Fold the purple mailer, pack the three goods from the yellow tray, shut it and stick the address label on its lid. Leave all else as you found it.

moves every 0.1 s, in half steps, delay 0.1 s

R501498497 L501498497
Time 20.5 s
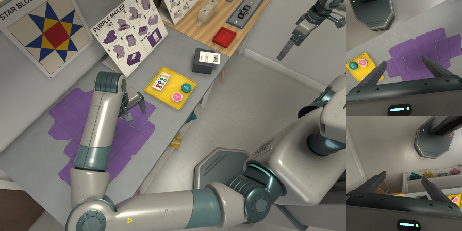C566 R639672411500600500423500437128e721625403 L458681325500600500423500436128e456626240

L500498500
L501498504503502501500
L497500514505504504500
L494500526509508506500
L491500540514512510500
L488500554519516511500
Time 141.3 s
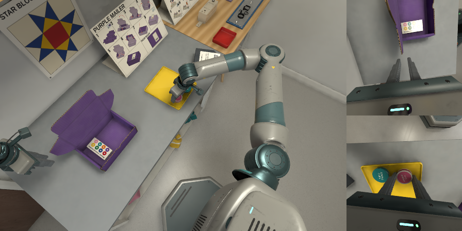C566 R509727379486598514430500429055e602655383 L382689286506599509583500444024e409611201

R501412497
R501392497
R491382494
R474382484499496498500
R443400466499494498500e426448509
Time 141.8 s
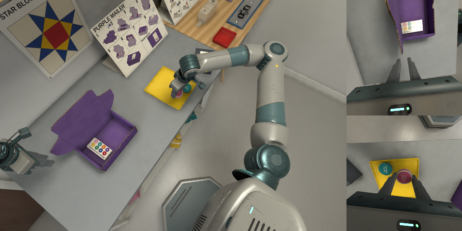C566 R509712379486598514430500429055e602650383 L382689286506599509583500444024e409611201

R406430447499490498500
R378460430502486499500
R360480421500484500500
R355490417501486502500
R354496416501488502500
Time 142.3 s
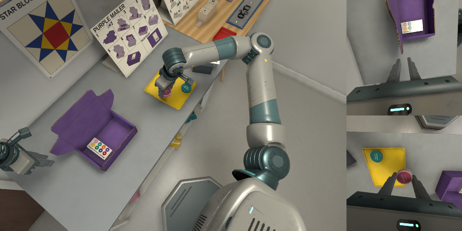C566 R491699369486598512435501424055e582642385 L382689286506599509583500444024e409611201

R356500412501490502500e337484477
R355504410501490502500e338488467
R356508409e341490458
R359510409499494503500
R359510409
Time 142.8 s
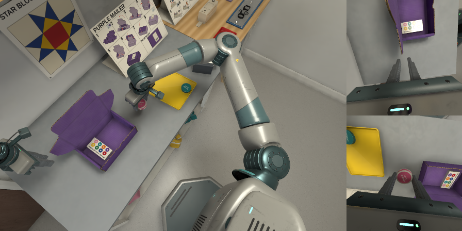C566 R462699352486598512441501419055e549638380 L382689286506599509583500444024e409611201

R359512409499496503500
R370512414
R387510426501496502500
R418506447
R453502469
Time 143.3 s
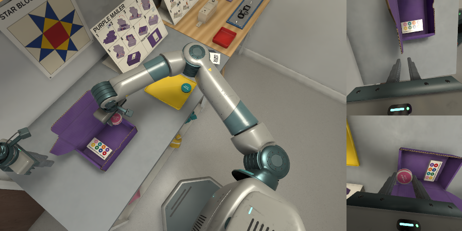C566 R435702335485598511443500418055e521639367 L381689286506599509583500444024e409611201

hold
hold
hold
hold
hold
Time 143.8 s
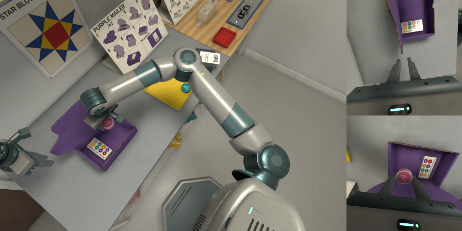C566 R429702331484598511443500418055e515639363 L382689286506599509583500444024e409611201

hold
R506498501
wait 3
R503498501
hold
hold
R491524508
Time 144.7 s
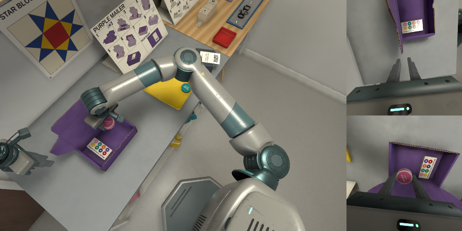C566 R429702332485598511443500418055e515639363 L382689286506599509583500444024e409611201

R480550513
R477576516
R480586513
R490588507
R497582502
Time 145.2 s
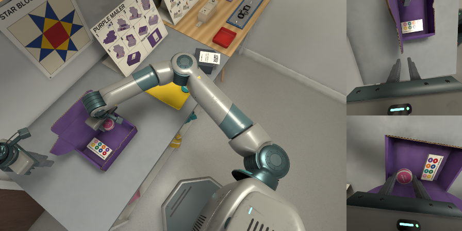C566 R426714334485598511443501418055e513645363 L381689286506599509583500444024e409611201

R502572499
R502558499
R503538501
hold
hold
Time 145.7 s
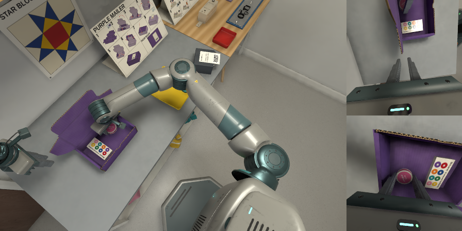C566 R425727334485598511443500418055e513653363 L382689286506599509583500444024e409611201

hold
hold
R502498499500500500514
hold
hold
hold
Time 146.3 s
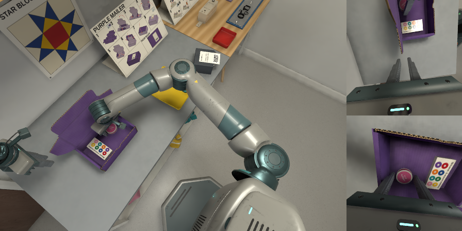C566 R425727334485598511443500418069e513654363 L382689286506599509583500444024e409611201

R503480498
R503446498
R503410498e503446498
R504384499
R517378493
R538384481
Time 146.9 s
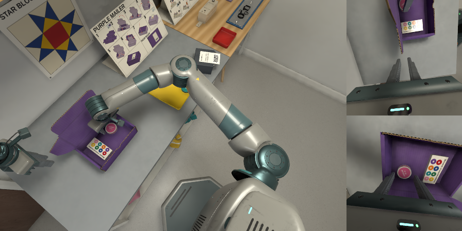C566 R425716334484598511443500418069e513647363 L382689286506599509583500444024e409611201

R569408492
R599436522
R622464555
R633480582
R638492593
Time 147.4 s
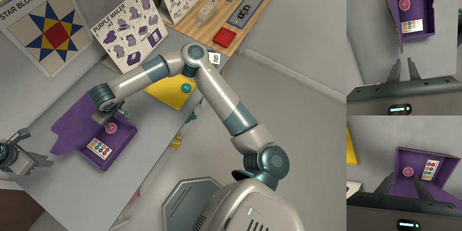C566 R438699336484598512443500418069e524637369 L381689286506599509583500444024e409611201

R637494596
R637496596e650510553
R637496596e653508544
R639498595
R639502595
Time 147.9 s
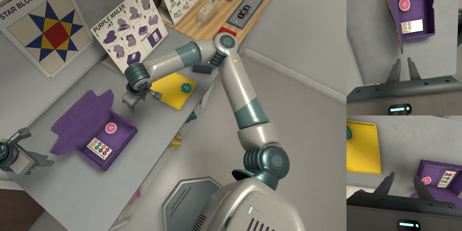C566 R464698354484598511444500417069e553639381 L382689286506599509583500444024e409611201

R638506593
R636510594
R635514592
R636516591e646528491
R636518591e647526482
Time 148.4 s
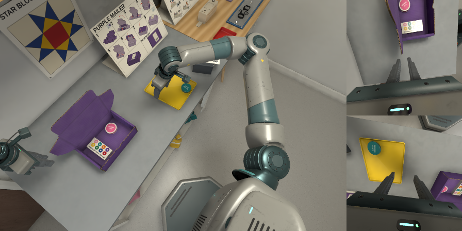C566 R491699374484598511444500417069e585644385 L382689286506599509583500444024e409611201

R635518590
R625516582
R609514571
R578510551
R546504529
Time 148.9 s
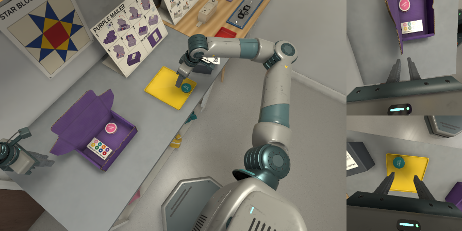C566 R517703391484598511444500417069e612649380 L382689286506599509583500444024e409611201

hold
R507498503
hold
hold
hold
hold
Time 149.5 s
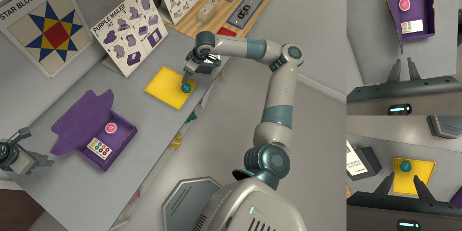C566 R523704395485598511443500418069e617650379 L382689286506599509583500444024e409611201

R499496496
R498496494
hold
hold
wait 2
R498524497500500500509
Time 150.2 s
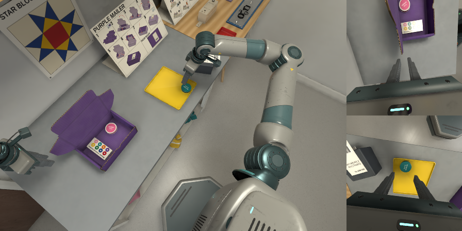C566 R522704395485598511443500418069e617650379 L382689286506599509583500444024e409611201

R497552495
R496578493
R496584493
R497578495
R498566497
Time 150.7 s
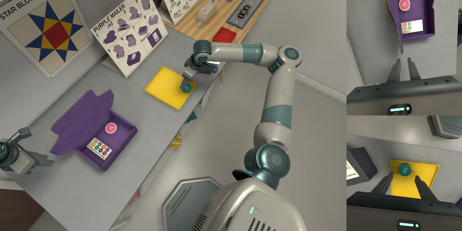C566 R522716394485598511443500418078e617653379 L382689286506599509583500444024e409611201

R499558496
R501552497
R501536497
hold
hold
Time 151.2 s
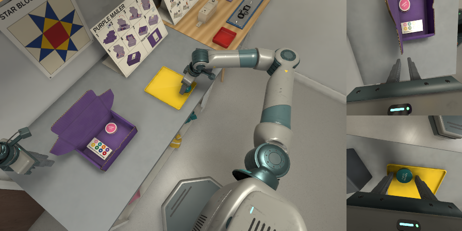C566 R521727394485598511443500418078e617656379 L382689286506599509583500444024e409611201

hold
hold
R501498497501500502470
hold
hold
hold
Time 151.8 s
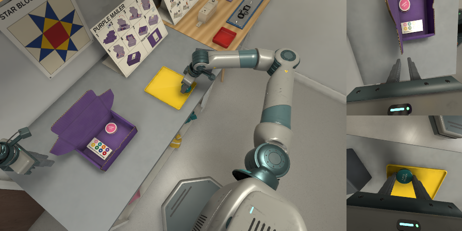C566 R521727394484598511443500418055e617656379 L382689286506599509583500444024e409611201

R501480497e494488502 Le499504506
R501448497
R499414498500500500490
R501392497
R493384493
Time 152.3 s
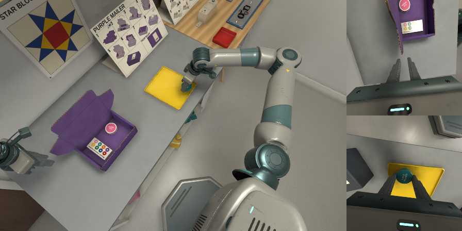C566 R521721394484598511443500418055e617654379 L382689286506599509583500444024e409611201

R479384483
R454400464
R419426441e409464526
R391456421e382466529
R375478411e364466527
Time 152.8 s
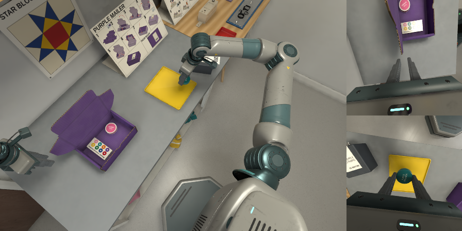C566 R515701390484598511443500418055e610648381 L382689286506599509583500444024e409611201

R368488405e355468521
R366492402
R368494401
R370498397
R373502395
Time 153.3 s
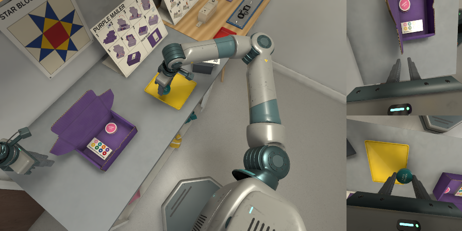C566 R490698372485598511443501418055e582642385 L382689286506599509583500444024e409611201

R376504391e344484480
R379504389e348486472
R381506385e349484462
R383508384
R384510383
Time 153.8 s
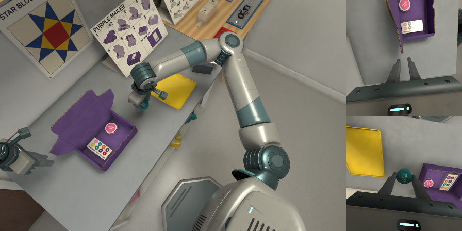C566 R465699351485598511443501418055e552639381 L382689286506599509583500444024e409611201

R384510383
R386510384
R394508393
R408506407
R435504433
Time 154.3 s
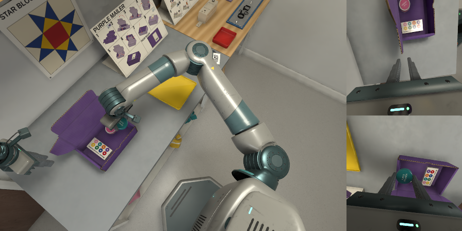C566 R442701329485598511443501418055e523638368 L382689286506599509583500444024e409611201

R463502460
hold
hold
hold
hold
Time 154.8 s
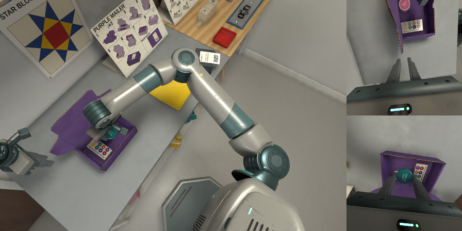C566 R433702320484598511443500418055e513638361 L382689286506599509583500444024e409611201

hold
hold
R504498502
hold
R504498502
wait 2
R503526501
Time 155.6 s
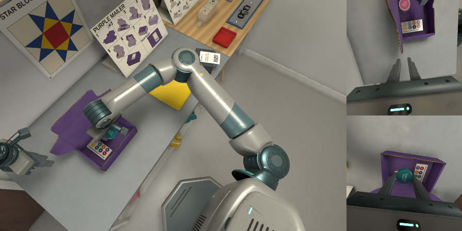C566 R433702320484598511443500418055e514638362 L382689286506599509583500444024e409611201

R501554502
R501580502
R500588500e496552505
R502586499e494548502
R502580499
